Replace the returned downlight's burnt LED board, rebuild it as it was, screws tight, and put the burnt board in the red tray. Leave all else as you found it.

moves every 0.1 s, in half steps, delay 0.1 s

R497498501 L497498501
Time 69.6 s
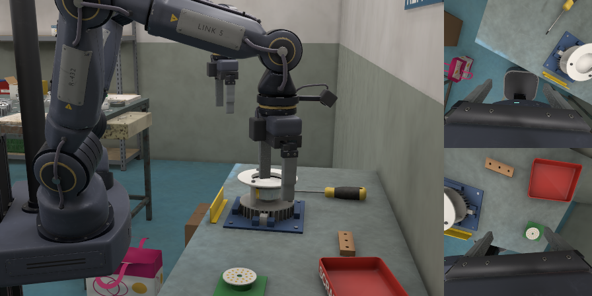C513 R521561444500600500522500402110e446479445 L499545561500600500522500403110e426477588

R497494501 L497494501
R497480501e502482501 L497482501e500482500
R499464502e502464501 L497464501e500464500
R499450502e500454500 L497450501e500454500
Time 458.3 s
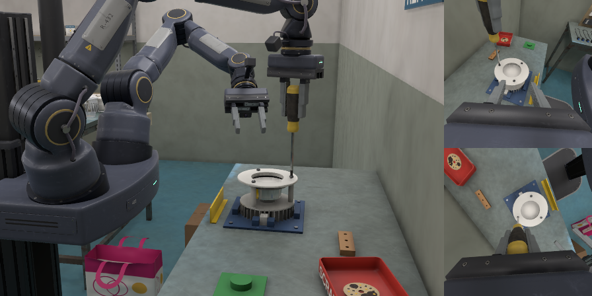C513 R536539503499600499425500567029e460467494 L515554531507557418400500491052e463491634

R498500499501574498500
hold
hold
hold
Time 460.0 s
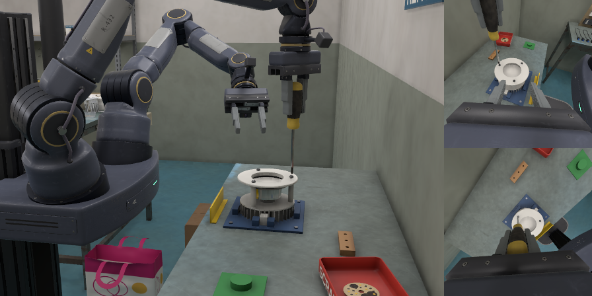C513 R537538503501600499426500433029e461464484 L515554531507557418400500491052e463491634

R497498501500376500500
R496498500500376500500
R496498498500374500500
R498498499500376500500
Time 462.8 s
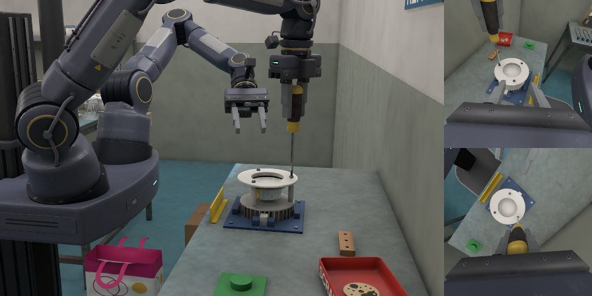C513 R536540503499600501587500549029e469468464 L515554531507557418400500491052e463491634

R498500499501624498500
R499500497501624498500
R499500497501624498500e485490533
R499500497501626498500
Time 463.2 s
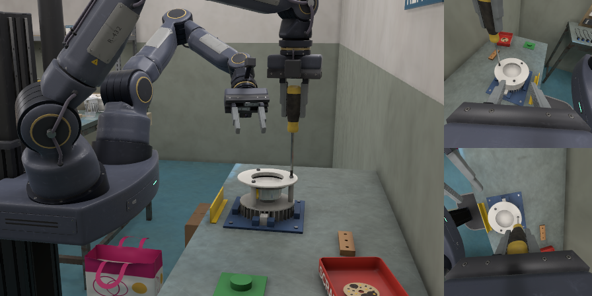C513 R536540503501600501593500463029e466466469 L515554531507557418400500491052e463491634

R498500499501626498500
R498500499501628498500
R499500497501624498500
R499500497500626500500
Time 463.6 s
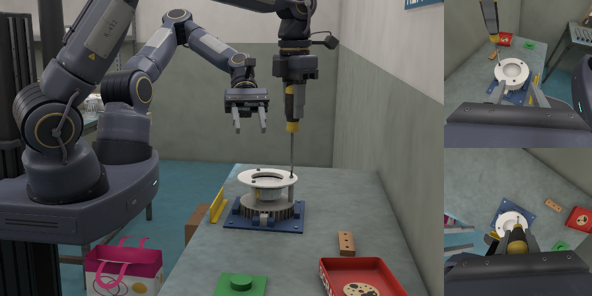C513 R536540503502600500529500404029e463464475 L515554531507557418400500491052e463491634

R499500497500626500500
R498500499501624498500
R496500498501624498500
R496500498501626498500
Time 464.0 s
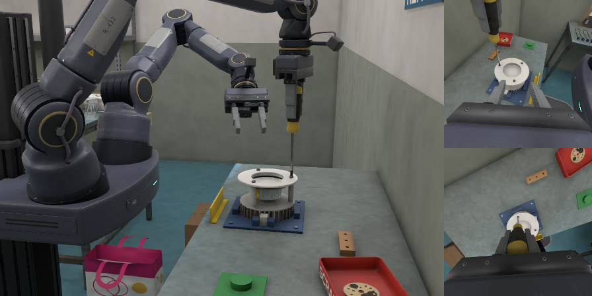C513 R537540503501600499443500418029e462464482 L515554532507557418400500491052e463491634

R498500499501626498500
R498500499500626500500e496508542
R498500499500626500500
R496500498501624498500
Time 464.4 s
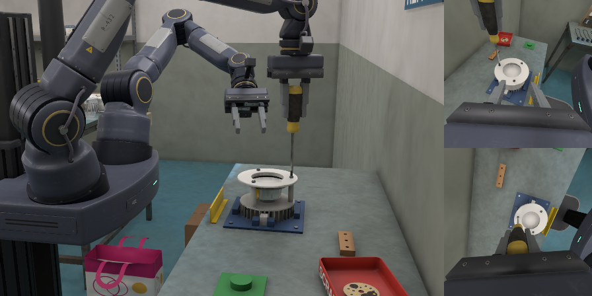C513 R536540503499600498400499504029e461466491 L515554531507557418400500491052e463491634

R496500498501628498500
R496500498501626498500
R498500499500618500500
R498500499500576500500
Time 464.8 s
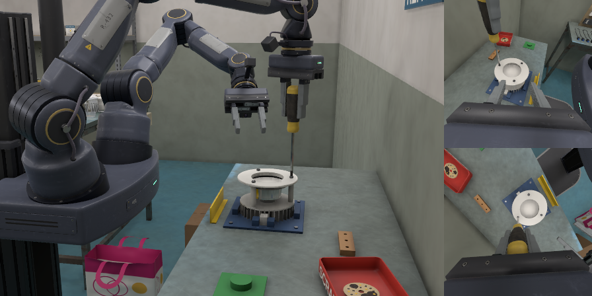C513 R536540503499600499432500574029e460467496 L515554531507557418400500491052e463491634

R498500499500530500500
hold
hold
R499494497
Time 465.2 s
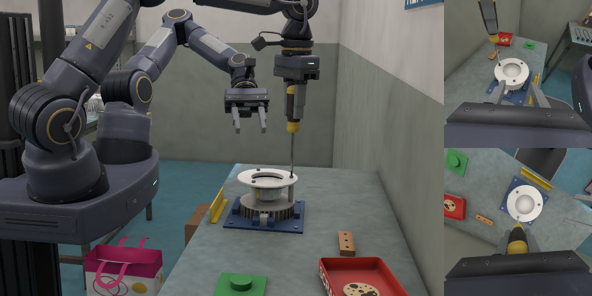C513 R536540503498600499462500592029e460468499 L515554531507557418400500491052e463491634

R499488497500490500500
R496486498501450498500
R496492498500404500500
R497498497500378500500
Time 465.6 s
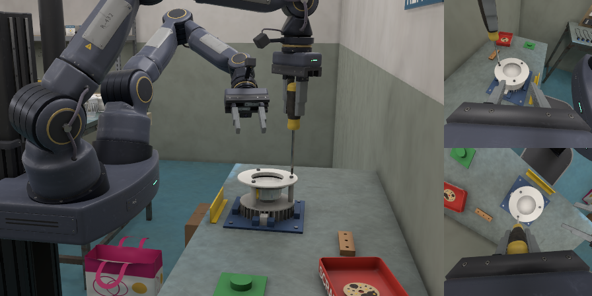C513 R536538503499600499441500581029e460468498 L515554532507557418400500491052e463491634

R499498497500376500500
R496498498500376500500e502494472
R498498499500374500500
R498498499500374500500
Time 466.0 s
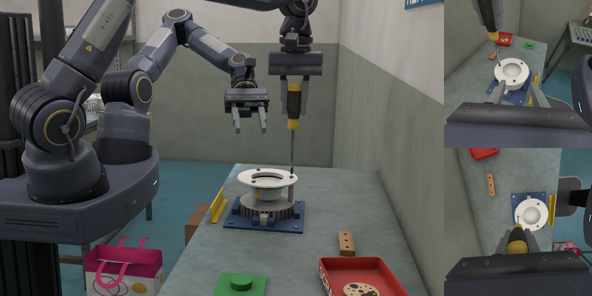C513 R536538503500600498400500505029e460465491 L515554531507557418400500491052e463491634

R498496499500376500500
R498498499500376500500
R498498499500374500500
R498498499500374500500
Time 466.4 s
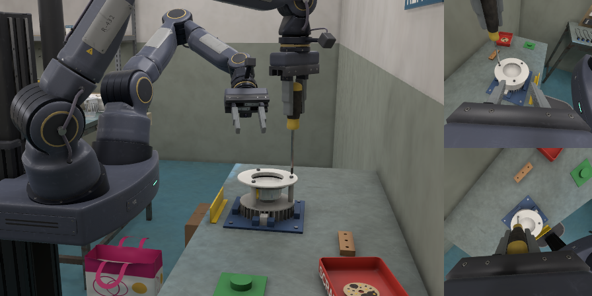C513 R537538503501600499434500425029e461464484 L515554532507557418400500491052e463491634

R498498499500374500500
R496498498500374500500
R496498498500374500500
R496498498500374500500
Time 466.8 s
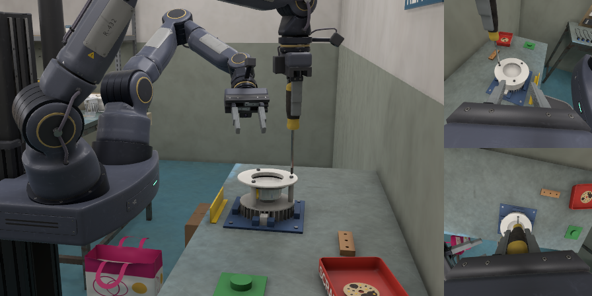C513 R537538503502600500518500402029e463464476 L515554531507557418400500491052e463491634

R498498499500376500500
R498498499500374500500
R496498498500374500500e512506479
R496498498500374500500
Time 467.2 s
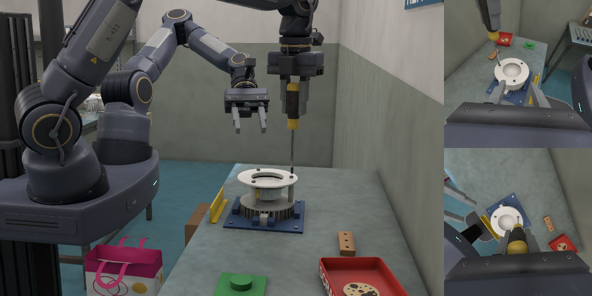C513 R537538503501600502588500452029e465466470 L515554531507557418400500491052e463491634

R496498498501374498500
R499500497501374498500
R497498497498376499500
R496498498498376499500
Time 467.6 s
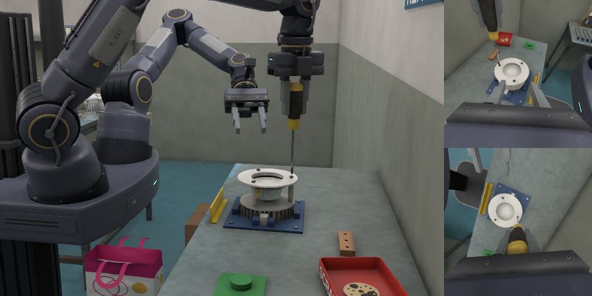C513 R537538503499600502592500539029e468467465 L515554531507557418400500491052e463491634

R496498498500374500500
R496498498500376500500
R498498499500374500500
R498498499500372500500
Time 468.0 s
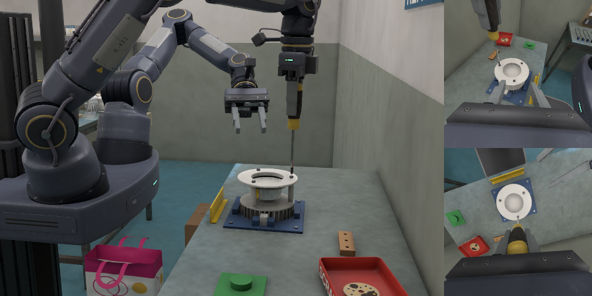C513 R536538503498600500527500596029e471470461 L515554531507557418400500491052e463491634

R496500498500382500500
R496506498501426498500
R496512498500478500500
R498510499500544500500
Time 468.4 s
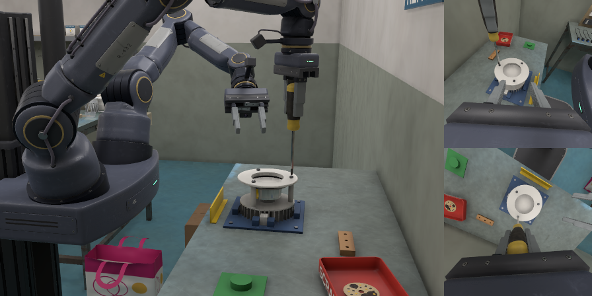C513 R536539503499600499462500593029e473473458 L515554531507557418400500491052e463491634

R498504499502594501500
R498500499503622499500
R498500499501626498500
R497500501500628500500
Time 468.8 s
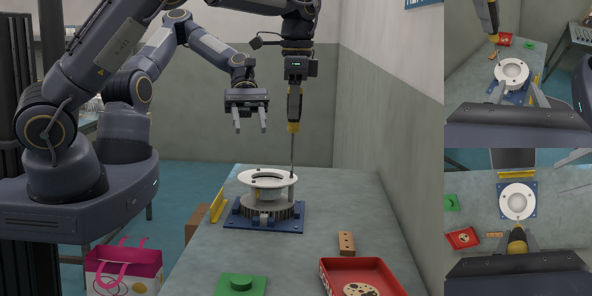C513 R536540503498600501526500597029e472471459 L515554531507557418400500491052e463491634

R500500500500626500500
R498500499501626498500
R498500499501626498500
R498502499501624498500e485488528
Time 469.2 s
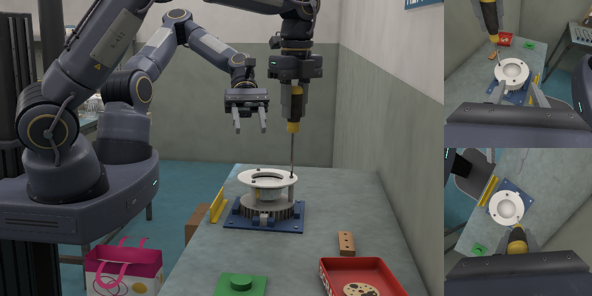C513 R536540503499600501592500538029e469468464 L515554531507557418400500491052e463491634

R500502500502624501500
R498502499501624498500
R498502499501624498500
R498502499501624498500
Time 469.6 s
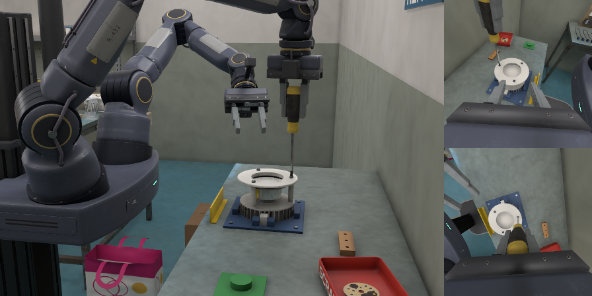C513 R536540503501600501588500452029e466466469 L515554531507557418400500491052e463491634

R499502497503624499500
R499502497503626499500
R499502497500626500500
R498502499500626500500
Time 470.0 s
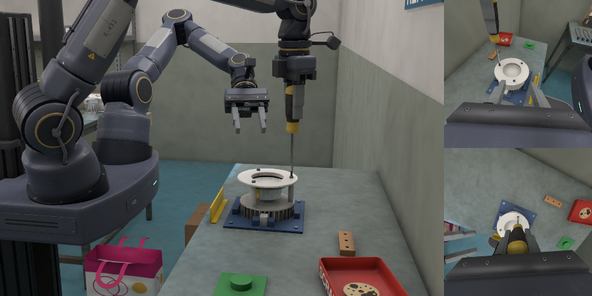C513 R536540503502600501518500402029e464464475 L515554531507557418400500491052e463491634

R498502499500626500500e490498541
R496502498501628498500
R498502499501628498500
R498502499500626500500
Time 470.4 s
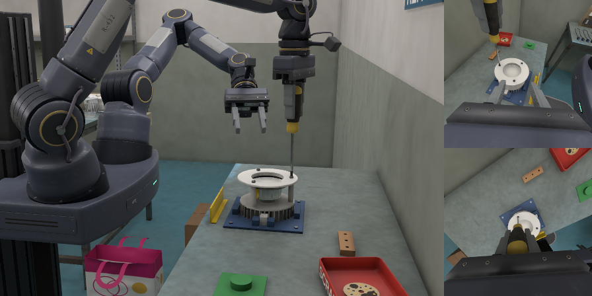C513 R536540503501600499433500425029e462464483 L515554532507557418400500491052e463491634

R498502499500624500500
R496502498501626498500
R496502498501624498500
R496502498500624500500
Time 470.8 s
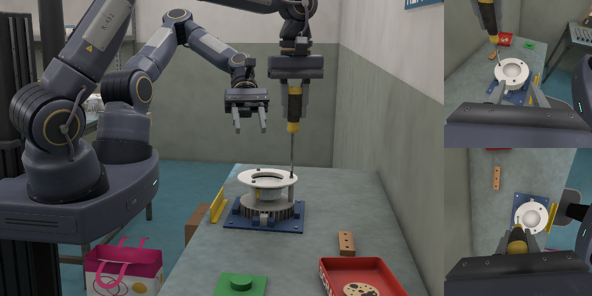C513 R536540503500600499400500506029e461465490 L515554531507557418400500491052e463491634

R498502499500624500500
R498502499500624500500
R498502499500616500500
R496502498500574500500
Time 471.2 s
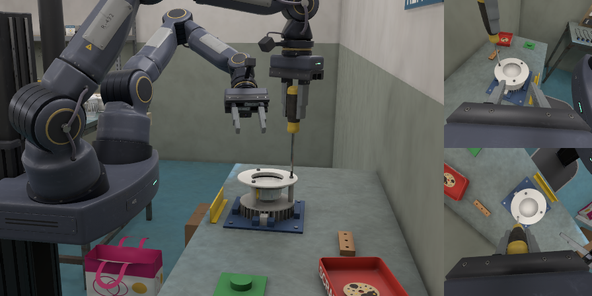C513 R536540503498600499441499581029e460467497 L515554531507557418400500491052e463491634

R496502498498530499500
hold
R498502499500500500500
R498500499
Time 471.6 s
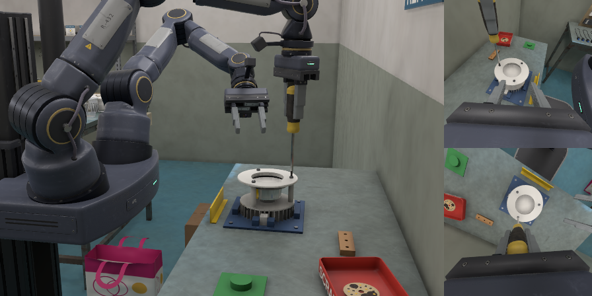C513 R536540503498600499461500592029e460468499 L515554532507557418400500491052e463491634

R496494498
R496488498500490500500
R497488497500450500500e500496491
R499494497500404500500e502494481
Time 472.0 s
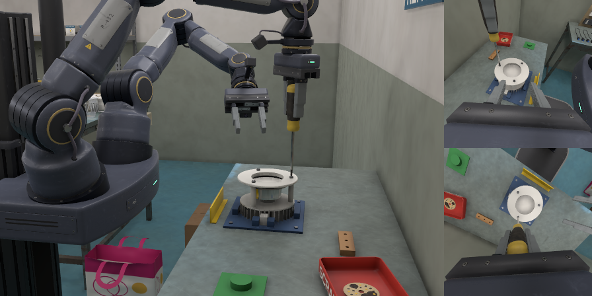C513 R536539503498600499456500590029e460468499 L515554531507557418400500491052e463491634

R499498497500378500500
R498498499500376500500
R496498498500376500500
R496498498500376500500
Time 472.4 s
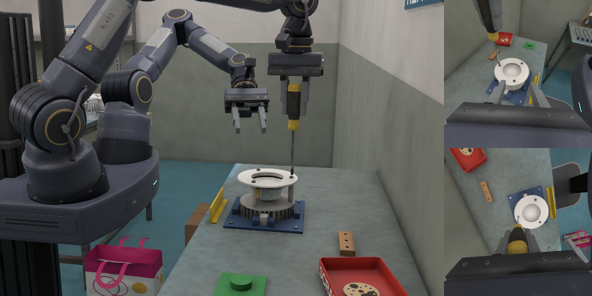C513 R536538503500600498401500516029e460466492 L515554531507557418400500491052e463491634

R499498497500376500500
R498498499500374500500
R498498499500378500500
R498496499500374500500
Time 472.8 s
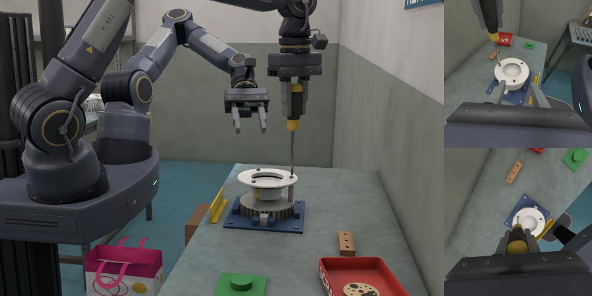C513 R536539503501600498419500442029e461464486 L515554531507557418400500491052e463491634

R498498499500374500500
R496498498500372500500
R496498498500374500500
R498498499500374500500e510504474
